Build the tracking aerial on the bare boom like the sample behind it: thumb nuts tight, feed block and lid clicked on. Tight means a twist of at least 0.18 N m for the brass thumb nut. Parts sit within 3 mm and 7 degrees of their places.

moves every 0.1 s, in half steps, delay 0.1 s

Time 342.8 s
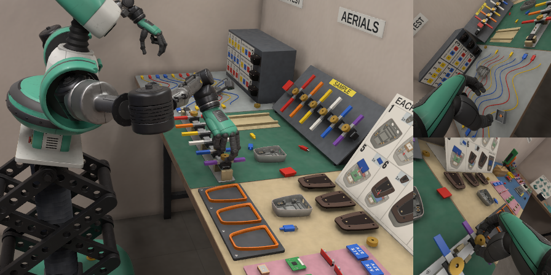C525 R518651543500600501571500429022t514530624i524566625m506566625r490542556l478542551e473595481 L445627725500600501401500515050t515486625i524421625m507420625r490460566l479461559e352611699

R498500498500388500500t500493500i500504500m500506500r500500503l500499503
R498500498502386500500t501494500m500505500r500499504
R498500498502388500500m501502500r500497504l501498506
R498500498502390498500m501500500r500499505l500499503
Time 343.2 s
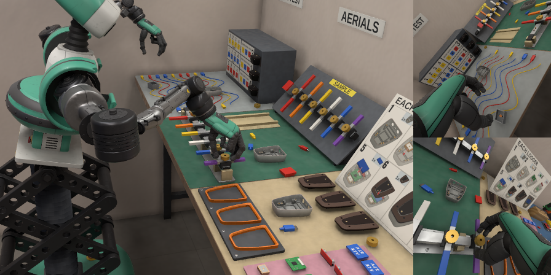C525 R518651542499600500600501502033t514523624i524570625m506572625r490542559l478541553e457603466 L445627725500600501401500515050t515486625i524421625m507420625r490460566l479461559e352611699

R500500498502394498500i500501500l501498503
R502500498502398498500r500500504l501499503
R502498498502400500500r500500502
R502498498502398500500r500500502
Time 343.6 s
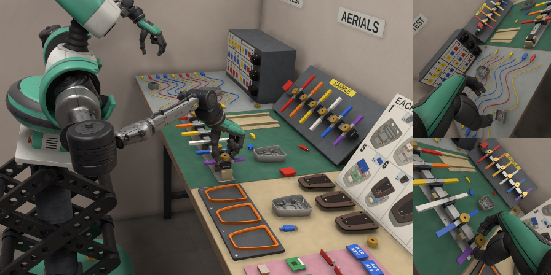C525 R518651542501600499571500571033t515523624i524571625m507571625r490540564l479539558e446608461 L445627725500600501401500515050t515486625i524421625m507420625r490460566l479461559e352611699

R502500498502396500500l500500501
R502500498502392500500r500500501e562474528
R502498500502386502500
R502498500502384500500e584460556 Le500498498
